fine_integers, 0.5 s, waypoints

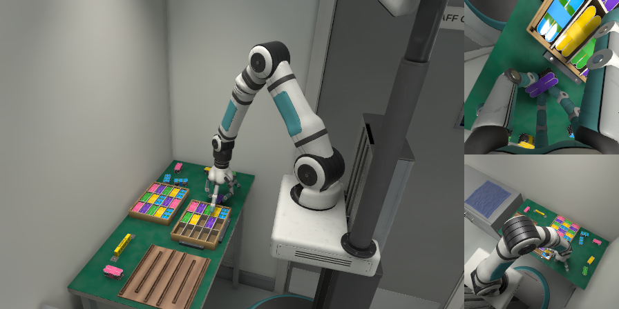R 416 -215 22, 2 7 -100, 95 -30 0, 27, tips 0 -23 147, 112 -37 130, 12 17 147, -12 17 147, -110 -36 132. Base. Camera 144 918 917, 17 -84 -51, -97 -22 4
41646,-21475,2219,-24997,-18285,-965,2696,0,-2322,14686,11211,-3671,12981,1229,1665,14707,-1200,1666,14693,-10962,-3557,13220,0,0,0

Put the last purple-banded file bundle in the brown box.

41830,-20841,6603,-24827,-18451,-1015,2337,0,-2082,14579,11052,-3555,13134,1251,1615,14636,-1117,1461,14590,-11063,-3557,13119,-19,59,1
